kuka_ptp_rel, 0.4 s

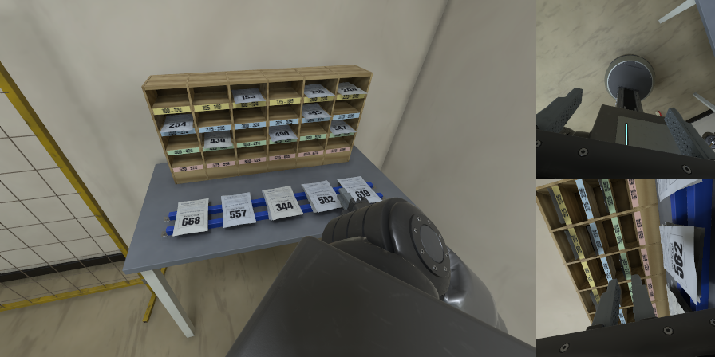R joints -52 7 44 126 14 -6 127, 188 -652 901, 72 -70 0, 0 0 -100, 17. L joints 162 20 -100 114 -72 68 -170, 299 120 1289, 0 0 -100, 0 -100 0, 110. Torso joints 694. Base. Head -57 39. Camera 97 -71 1401, 43 -65 -63, -83 -55 0

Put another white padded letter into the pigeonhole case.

R: PTP_REL {A1 -0.36, A2 -0.97, A3 -0.33, A4 0.27, A5 0.11, A6 0.82, A7 -0.43}
L: PTP_REL {A1 0.05, A2 0.19, A3 0.06, A4 0.17, A5 0.00, A6 0.02, A7 0.05}
